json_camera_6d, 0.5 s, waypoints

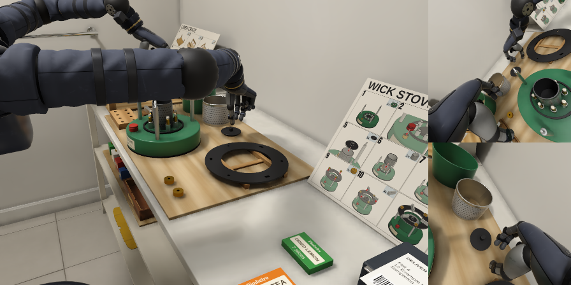R 68 -76 1065, -2 91 42, 49 -36 79, 29, tips 15 24 125, 24 69 125, 6 69 126, -10 40 66, -21 39 60. L -187 -233 1092, -2 90 44, -99 3 -11, 70, tips 15 -5 125, 24 -89 126, 7 -89 126, -10 -40 64, -21 -39 59. Base. Camera 479, 2 -90 -43
{"right": {"position": [0.068, -0.076, 1.065], "rotation": [-0.873, -0.223, 0.434, 0.488, -0.361, 0.795], "gripper": 0.029, "thumb": [0.015, 0.024, 0.125], "index": [0.024, 0.069, 0.125], "middle": [0.006, 0.069, 0.126], "ring": [-0.010, 0.040, 0.066], "little": [-0.021, 0.039, 0.060]}, "left": {"position": [-0.187, -0.233, 1.092], "rotation": [0.111, 0.434, -0.894, -0.994, 0.035, -0.107], "gripper": 0.070, "thumb": [0.015, -0.005, 0.125], "index": [0.024, -0.089, 0.126], "middle": [0.007, -0.089, 0.126], "ring": [-0.010, -0.040, 0.064], "little": [-0.021, -0.039, 0.059]}, "base": [0.000, 0.000, 0.000]}

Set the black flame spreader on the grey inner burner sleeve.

{"right": {"position": [0.058, -0.068, 1.129], "rotation": [-0.967, -0.126, 0.222, 0.255, -0.417, 0.872], "gripper": 0.029, "thumb": [0.015, 0.024, 0.125], "index": [0.024, 0.069, 0.125], "middle": [0.006, 0.068, 0.126], "ring": [-0.010, 0.040, 0.066], "little": [-0.021, 0.039, 0.060]}, "left": {"position": [-0.204, -0.272, 1.136], "rotation": [0.111, 0.434, -0.894, -0.994, 0.035, -0.106], "gripper": 0.070, "thumb": [0.015, -0.005, 0.125], "index": [0.024, -0.089, 0.126], "middle": [0.006, -0.089, 0.126], "ring": [-0.010, -0.040, 0.066], "little": [-0.021, -0.039, 0.059]}, "base": [0.000, 0.000, 0.000]}
